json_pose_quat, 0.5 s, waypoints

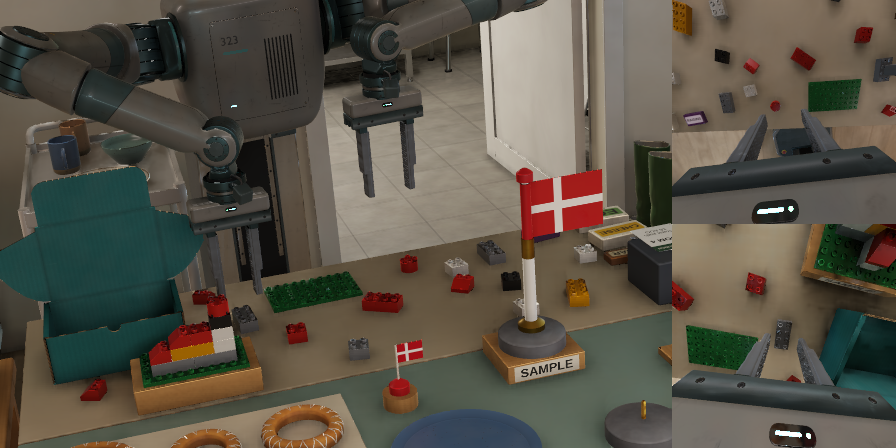R 573 -216 68, 0 -1 -100, -8 -100 1, 50. L 540 85 176, 0 0 -100, -4 -100 0, 64. Base. Camera 2251 -619 832, -88 31 -36, 37 93 -10
{"right": {"position": [0.573, -0.216, 0.068], "rotation": [0.005, 0.999, -0.039, 0.000], "gripper": 0.050}, "left": {"position": [0.540, 0.085, 0.176], "rotation": [0.002, 1.000, -0.021, -0.001], "gripper": 0.064}, "base": [0.000, 0.000, 0.000]}

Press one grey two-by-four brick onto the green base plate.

{"right": {"position": [0.571, -0.213, 0.048], "rotation": [0.003, 0.999, -0.032, 0.002]}, "left": {"position": [0.557, 0.217, 0.120], "rotation": [0.002, 0.999, -0.048, 0.001], "gripper": 0.050}}
